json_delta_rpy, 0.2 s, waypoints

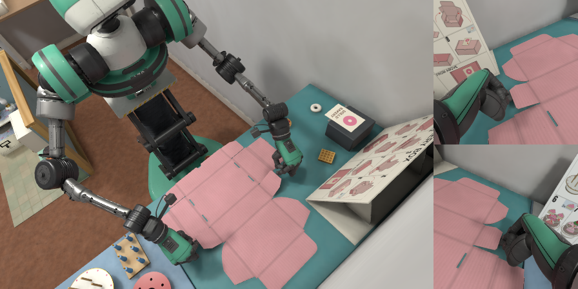R 628 -188 781, 0 33 -94, 100 0 0, 0, tips 20 43 81, 19 37 120, 6 43 74, -10 40 66, -22 39 60. L 627 180 781, 1 -33 -94, -100 -1 -1, 0, tips 21 -44 80, 19 -36 119, 6 -44 74, -10 -40 66, -22 -38 59. Camera 921 -145 1633, -53 23 -82, 60 78 -17

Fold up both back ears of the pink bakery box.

{"right": {"position": {"x": -1.2, "y": 15.7, "z": 13.0}, "rotation": {"roll": 3.5, "pitch": 0.2, "yaw": 0.0}, "thumb": {"thumb_x": 0.2, "thumb_y": 1.4, "thumb_z": -0.2}, "index": {"index_x": -2.0, "index_y": 4.0, "index_z": 2.0}, "middle": {"middle_x": -0.1, "middle_y": -0.3, "middle_z": 0.7}, "ring": {"ring_x": 0.0, "ring_y": 0.2, "ring_z": 0.0}, "little": {"little_x": 0.2, "little_y": 0.3, "little_z": 0.3}}, "left": {"position": {"x": -1.4, "y": -16.0, "z": 13.0}, "rotation": {"roll": -3.9, "pitch": 0.2, "yaw": 0.0}, "thumb": {"thumb_x": 0.0, "thumb_y": 0.3, "thumb_z": 0.1}, "index": {"index_x": 0.0, "index_y": -1.0, "index_z": 0.0}, "middle": {"middle_x": 0.0, "middle_y": -0.4, "middle_z": 0.2}, "ring": {"ring_x": 0.2, "ring_y": 0.1, "ring_z": 0.4}, "little": {"little_x": 0.0, "little_y": 0.0, "little_z": -0.1}}}
